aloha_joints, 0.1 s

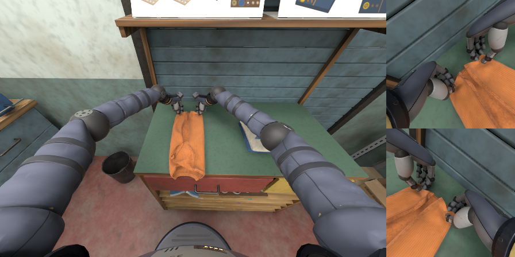R joints 71 10 -67 45 63 -52 21, 738 -37 818, -8 20 -98, 97 26 -3, 5, tips 16 40 122, 21 58 124, 4 62 125, -12 58 121, -28 60 109. L joints 80 16 -93 44 91 -42 14, 741 79 818, -9 -20 -98, -95 30 3, 1, tips 16 -43 121, 21 -58 124, 4 -61 124, -13 -59 122, -28 -60 110. Torso joints 622. Base. Head 0 47. Camera 130 0 1333, 68 0 -73, 0 -100 0
[1.400, 0.273, -1.623, 0.777, 1.594, -0.739, 0.252, 0.01, 0.016, -0.043, 0.121, 0.021, -0.058, 0.124, 0.004, -0.061, 0.124, -0.013, -0.059, 0.122, -0.028, -0.060, 0.110, 1.234, 0.170, -1.178, 0.777, 1.108, -0.906, 0.360, 0.05, 0.016, 0.040, 0.122, 0.021, 0.058, 0.124, 0.004, 0.062, 0.125, -0.012, 0.058, 0.121, -0.028, 0.060, 0.109, 0.622, 0.000, 0.000, 0.000, -0.002, 0.819]

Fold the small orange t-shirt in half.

[1.398, 0.271, -1.622, 0.772, 1.598, -0.741, 0.249, 0.04, 0.015, -0.039, 0.122, 0.021, -0.056, 0.124, 0.004, -0.060, 0.124, -0.013, -0.056, 0.122, -0.028, -0.059, 0.110, 1.234, 0.168, -1.177, 0.772, 1.111, -0.907, 0.358, 0.09, 0.015, 0.037, 0.123, 0.021, 0.058, 0.124, 0.004, 0.061, 0.124, -0.012, 0.056, 0.121, -0.027, 0.058, 0.109, 0.622, 0.000, 0.000, 0.000, -0.003, 0.819]
